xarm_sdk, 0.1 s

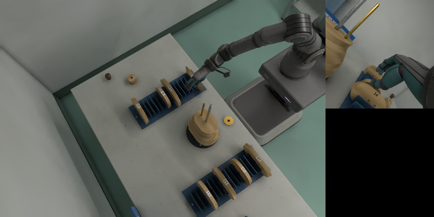R 545 -180 186, 52 1 -85, 85 0 52, 25, tips 13 21 105, 18 58 105, 4 58 106. Base. Camera 896 233 1302, -15 -33 -93, -84 54 -6
arm.set_servo_cartesian([544.6, -179.7, 185.7, 148.7, -0.5, 90.1])
arm.set_gripper_position(262)
arm.move_thumb(13.0, 20.5, 104.5)
arm.move_index(17.6, 57.9, 105.1)
arm.move_middle(4.0, 57.9, 105.5)
base.move(0.0, 0.0, 0.0)

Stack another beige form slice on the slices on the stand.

arm.set_servo_cartesian([575.7, -218.4, 185.4, 159.9, -0.1, 89.5])
arm.set_gripper_position(255)
arm.move_thumb(13.2, 20.2, 104.5)
arm.move_index(17.6, 57.7, 105.2)
arm.move_middle(4.0, 57.7, 105.5)
base.move(0.1, 0.0, 0.0)
